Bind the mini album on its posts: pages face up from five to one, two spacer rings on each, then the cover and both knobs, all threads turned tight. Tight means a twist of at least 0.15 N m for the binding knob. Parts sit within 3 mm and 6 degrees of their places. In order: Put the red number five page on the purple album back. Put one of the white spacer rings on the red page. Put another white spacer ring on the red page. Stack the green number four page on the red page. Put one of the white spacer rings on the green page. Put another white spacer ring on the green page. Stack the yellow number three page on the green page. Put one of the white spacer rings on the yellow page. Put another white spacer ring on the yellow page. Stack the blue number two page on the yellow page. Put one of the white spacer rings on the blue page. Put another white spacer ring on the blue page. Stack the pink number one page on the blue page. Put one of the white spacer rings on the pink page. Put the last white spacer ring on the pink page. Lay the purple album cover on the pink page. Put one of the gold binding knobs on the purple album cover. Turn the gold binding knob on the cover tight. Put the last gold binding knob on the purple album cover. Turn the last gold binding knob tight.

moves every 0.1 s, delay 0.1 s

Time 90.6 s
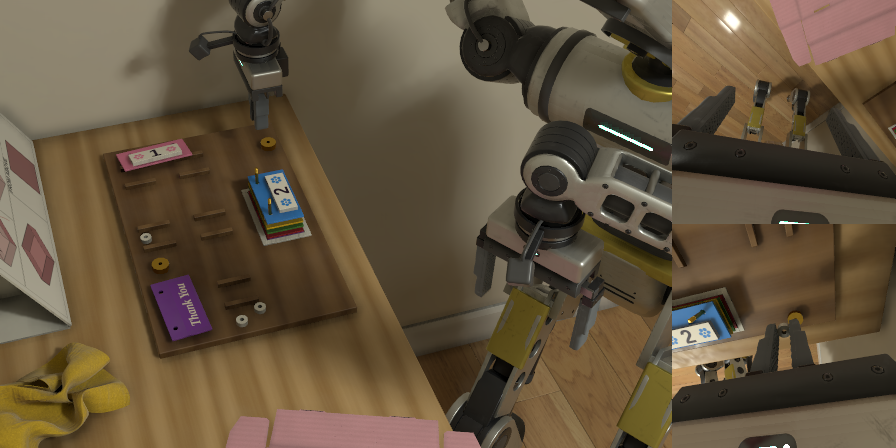C544 R476773588499600500468500595014e529678616 L558730452500600500423500563110e623691426

R505497452
R505499460
R503500474
R501500487
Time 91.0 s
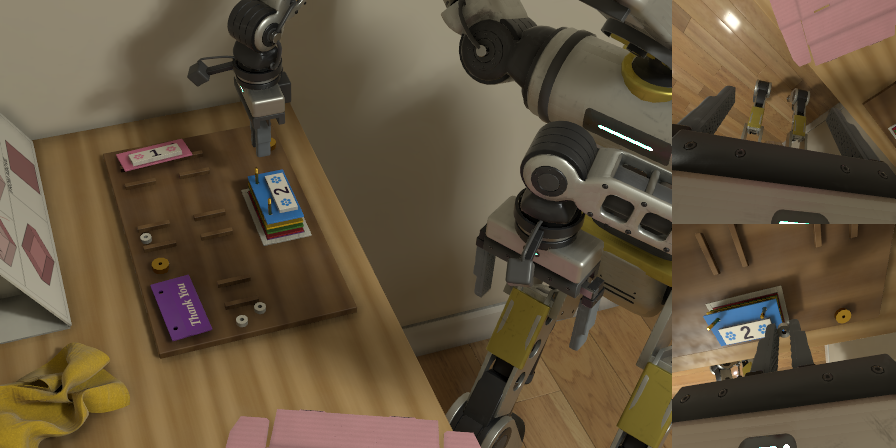C544 R478772571500600500468500595014e523678612 L558730451500600500423500564110e623691426

R500500495
hold
hold
hold
R499501498
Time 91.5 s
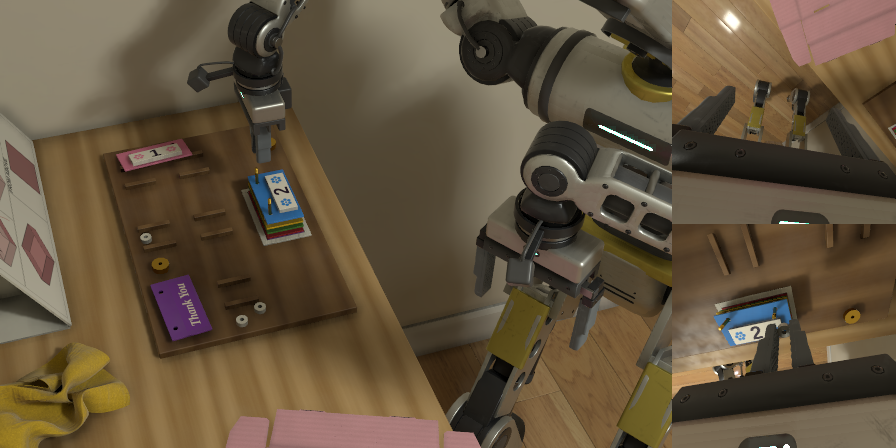C544 R478772570500600500468500595014e522678611 L558730452500600500423500564110e623691426

R498502496
R496503494
R495504492
R496504493
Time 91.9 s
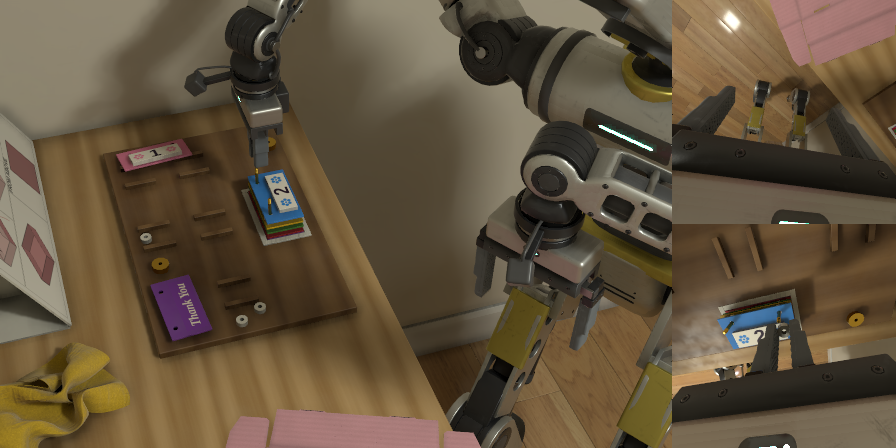C544 R476774567500600500468500595014e519680611 L558730452500600500423500563110e623691426

R498503497
R499503499
R500503499
R500503500
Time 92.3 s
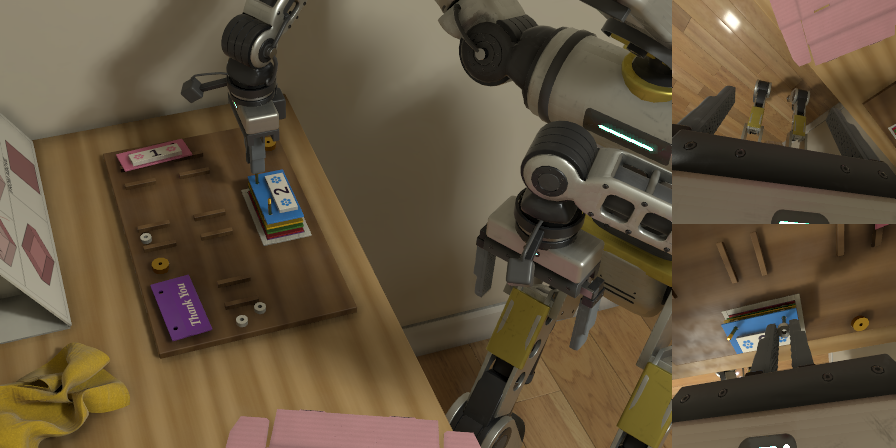C544 R476775566500600500469500595014e518681610 L558730452500600500423500563110e623691426

R500504500
R500507500
R500510500
R500513500
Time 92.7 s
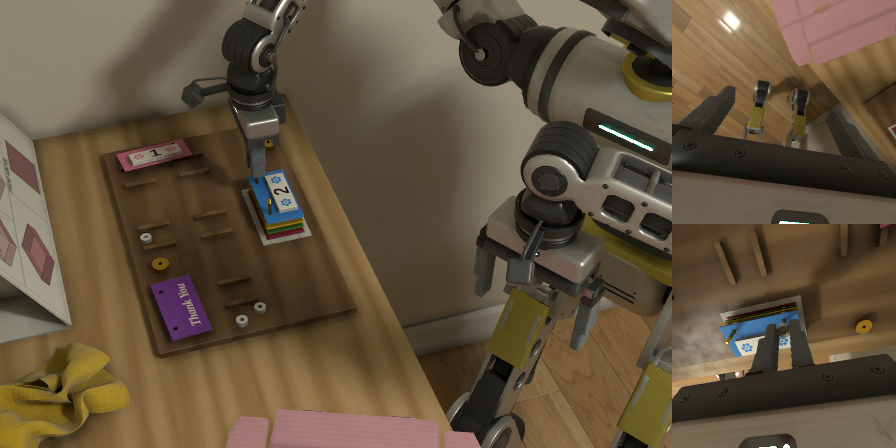C544 R476778566500600500468500595014e517682610 L558730452500600500423500563110e623691426

R500514500
R500511500
R500506500500500500510
hold
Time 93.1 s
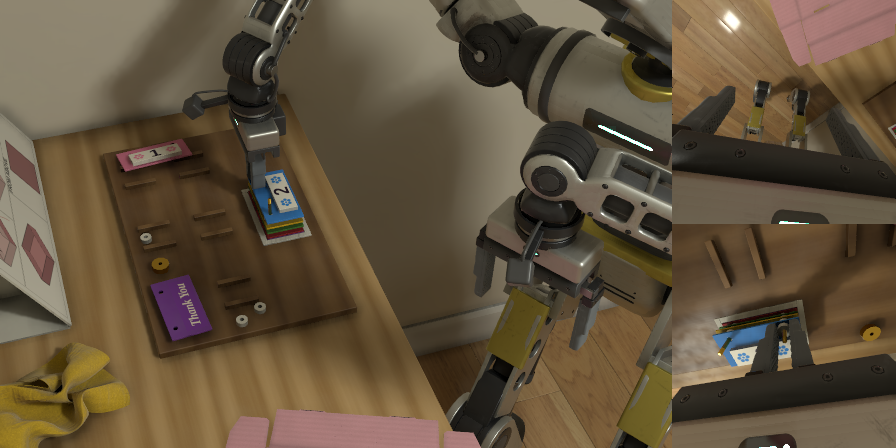C544 R476782566500600500468500595025e514684609 L558730452500600500423500564110e623691426

R500501500
hold
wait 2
R500495500
R500489500
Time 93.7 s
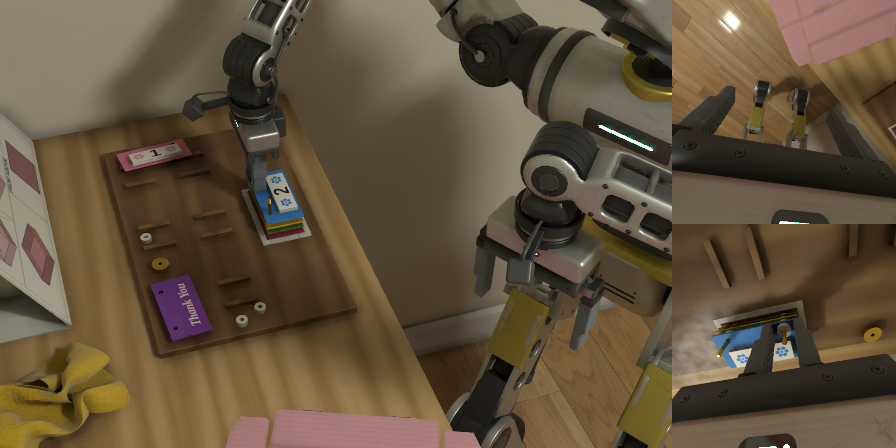C544 R476781566500600500468500595024e515684609 L558730452500600500423500564110e623692426

R500479500
R500474498
R500480490
R500490479
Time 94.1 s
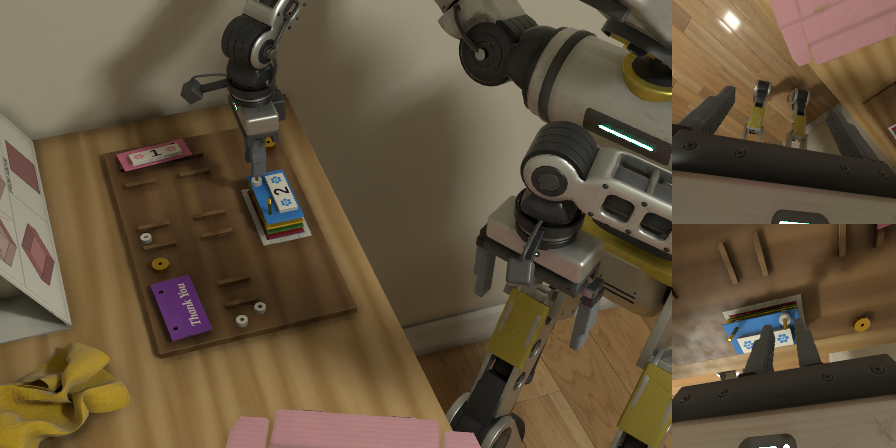C544 R476773564500600500468500595024e518680610 L558730452500600500423500564110e623691426

R500497465
R499499454
R499500451
R499501452
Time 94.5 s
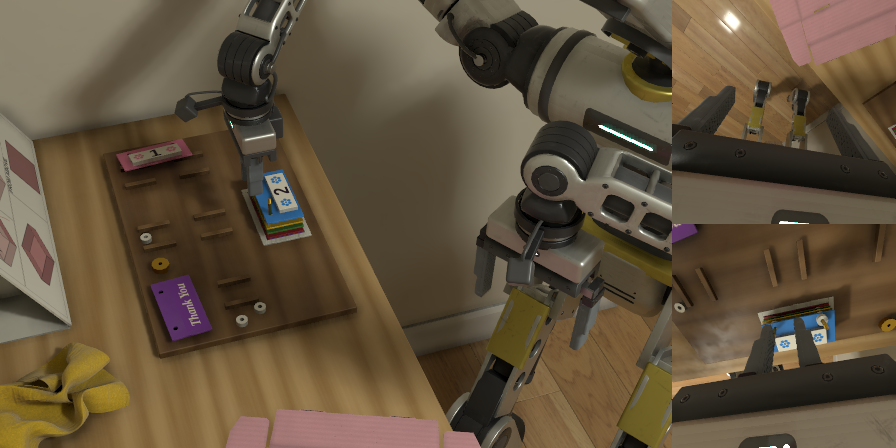C544 R475772545500600501468500595024e508687604 L558730452500600500423500563110e623691426

R499501455
R499501457e481499465
R499502457
R499511451
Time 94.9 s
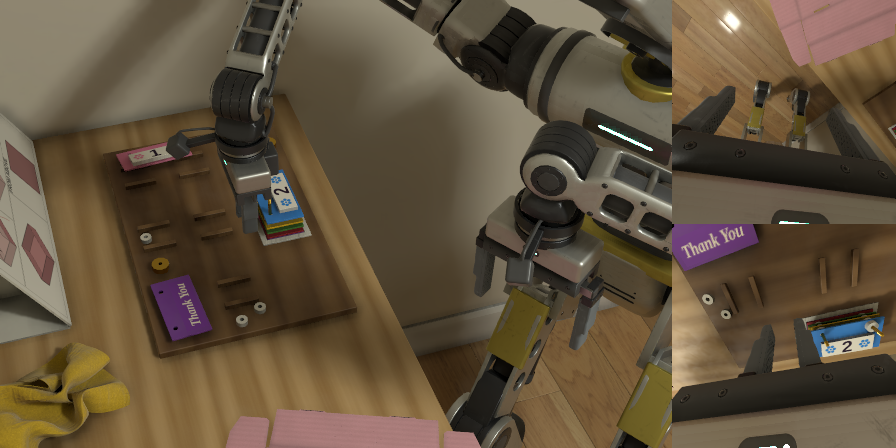C544 R474773526500600501469499595024e498689590 L558730452500600500423500564110e623692426

R499522447
R499527449
R500524455
R500515469
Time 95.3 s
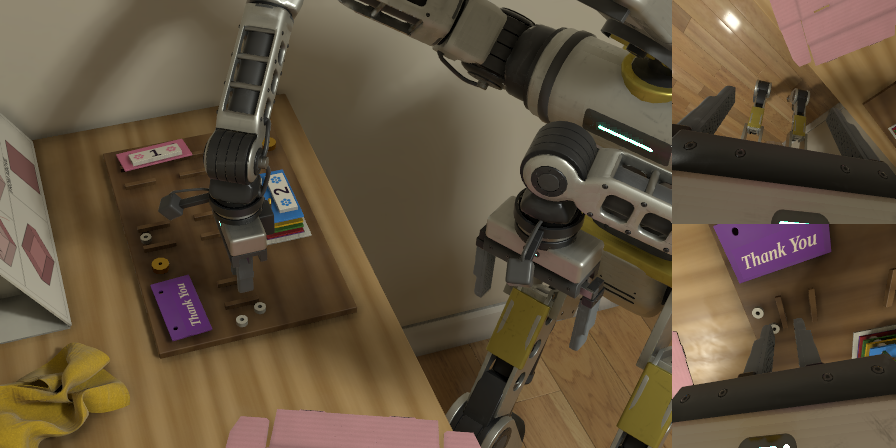C544 R474783508501600501469499595024e493689565 L558731451500600500423500564110e623692426

R500506483
R500501493
R500500497
hold
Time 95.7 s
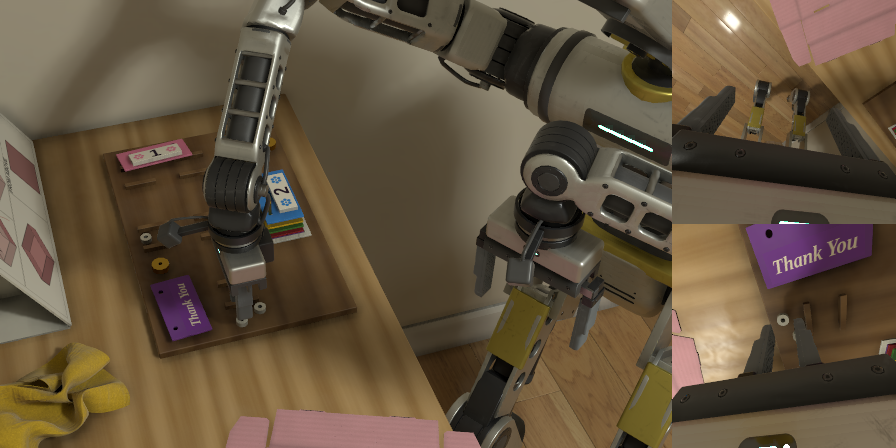C544 R474785503500600500469500595024e492689561 L558730452500600500423500564110e623692426

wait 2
R500501500
R500506500
R500511500
R500513500
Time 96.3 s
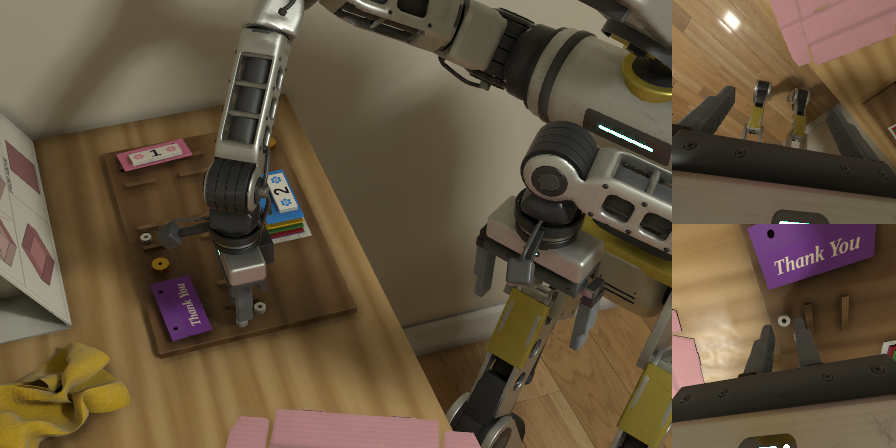C544 R474787503500600500468500595024e492690560 L558730452500600500423500564110e623692426

R500514500500501500500
R499510500
R499505500
R500502500
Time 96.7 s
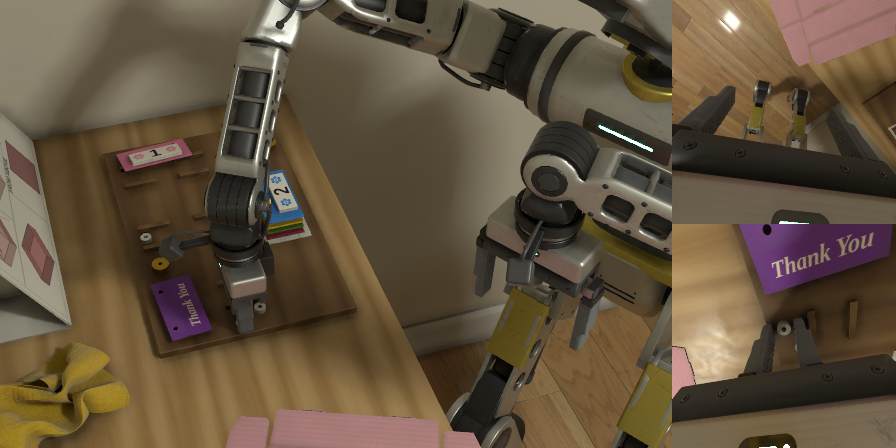C544 R474791503500600500469500595024e491692558 L558730452500600500423500564110e623692426

hold
R500500500
R500500500500500500488
hold
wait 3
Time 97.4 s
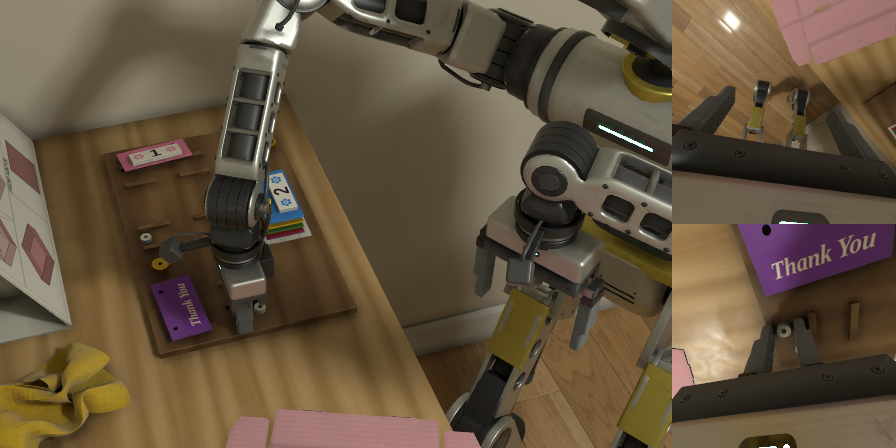C544 R474791503500600500469500595024e491692558 L558730452500600500423500563110e623692426

hold
hold
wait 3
R500495500
R501488502
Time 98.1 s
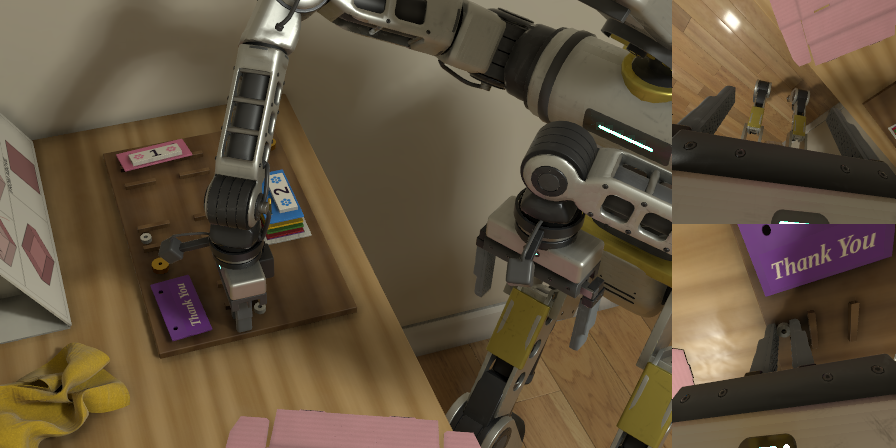C544 R474791503500600500469500595015e491692558 L558730452500600500423500564110e623692426

R503476511
R505467523
R508463537
R510467547e512494562
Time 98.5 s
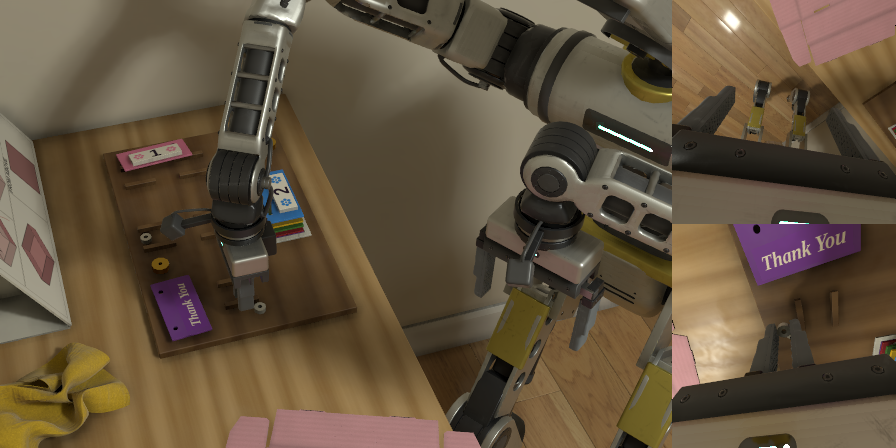C544 R475780510500600500469500595015e495686572 L558730452500600500423500564110e623692426

R511479549
R511492547e511518557
R511498543e513520549
R510500541501499500500e519504538
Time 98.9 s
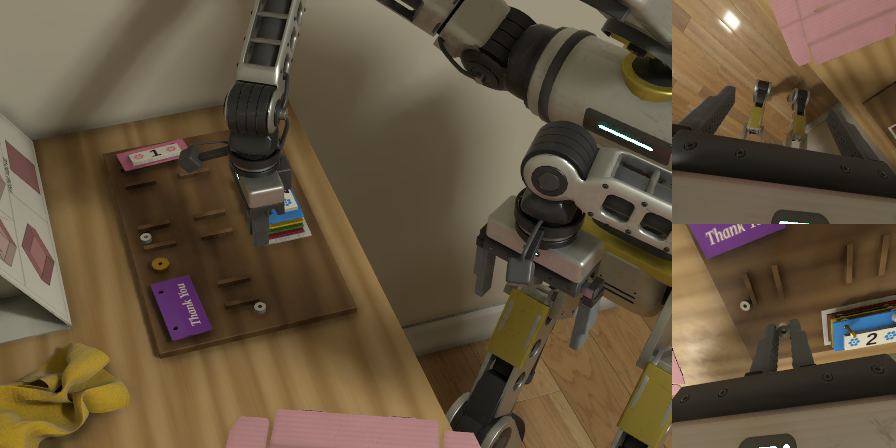C544 R481772532500600499469501595015e501691597 L558730452500600500423500564110e623691426

R509501536e521491526
R506500524501500500500
R503500512
R500500505
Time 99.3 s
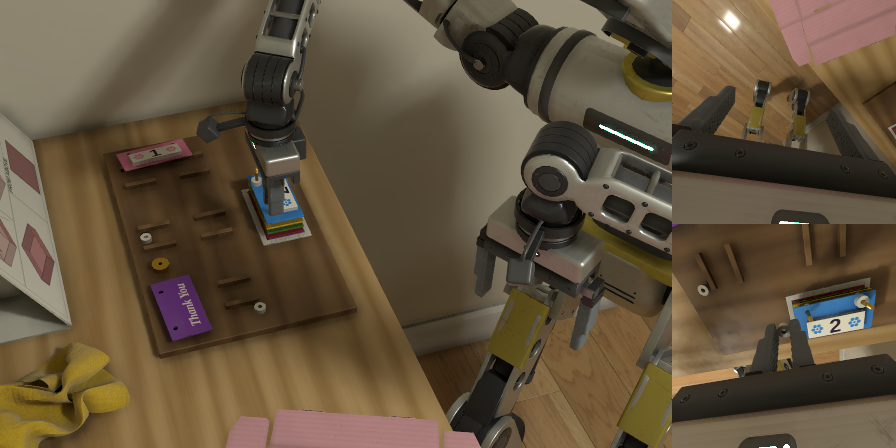C544 R484772542500600499469501595015e507688604 L558730452500600500423500563110e623692426

hold
hold
R499501503
R497502507
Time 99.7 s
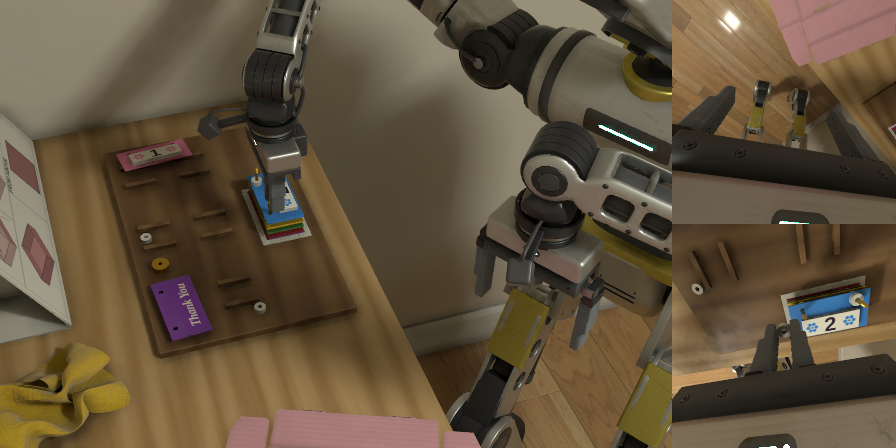C544 R484772543500600500469500595015e508688605 L558730452500600500423500563110e623691426

R495503512
R494503515
R495504512
R497504507
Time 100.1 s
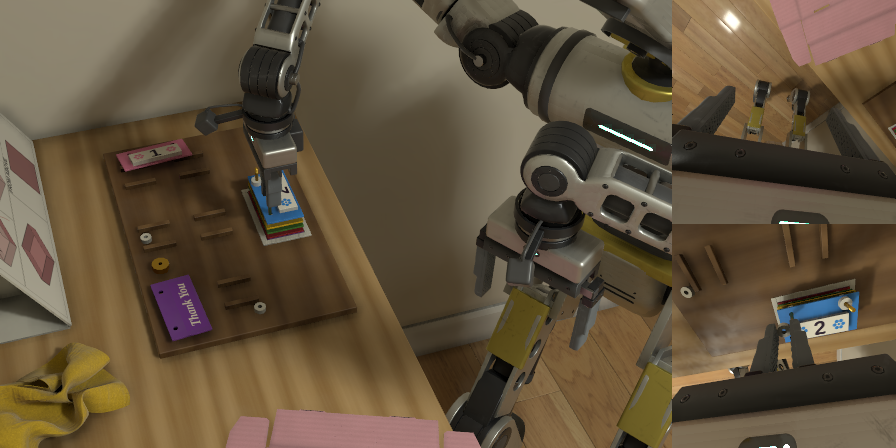C544 R482774549500600500469500595015e510686606 L558730452500600500423500564110e623691426

R499503502
R500503501
R501504500
R500504500
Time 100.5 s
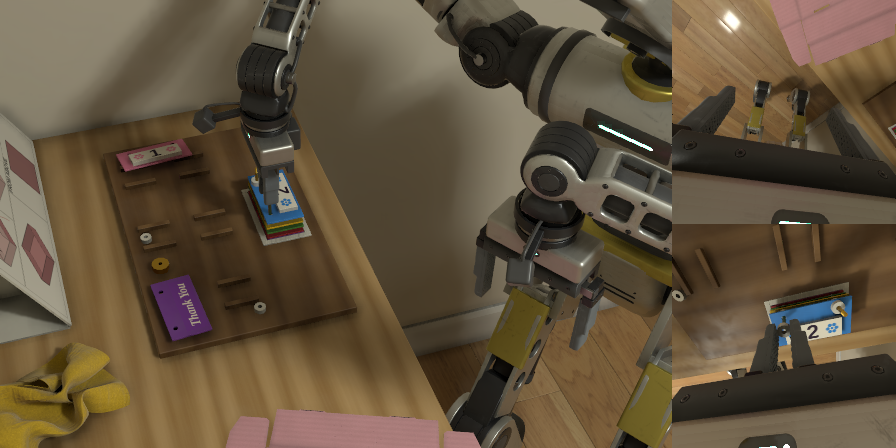C544 R482775549500600500469500595015e510686606 L558730452500600500423500564110e623691426

R500506500
R500510500
R500514500
R500514500
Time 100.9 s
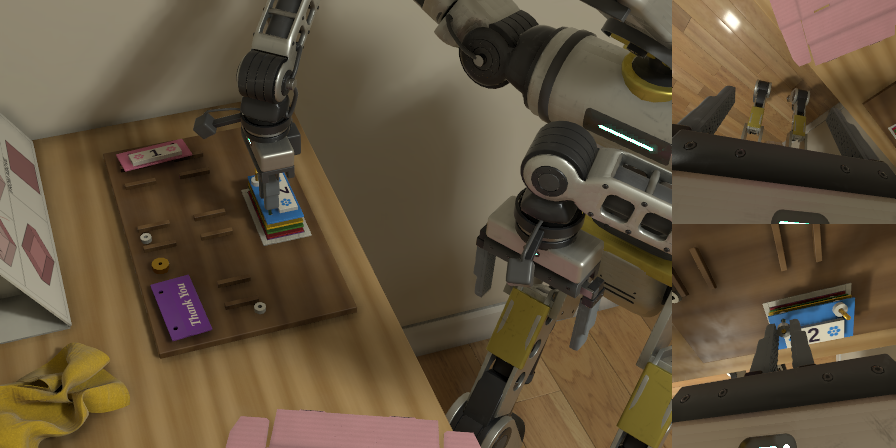C544 R482779549500600500469500595015e508689606 L558730452500600500423500564110e623691426

R500511500
R500506500500500500510
hold
R500501500
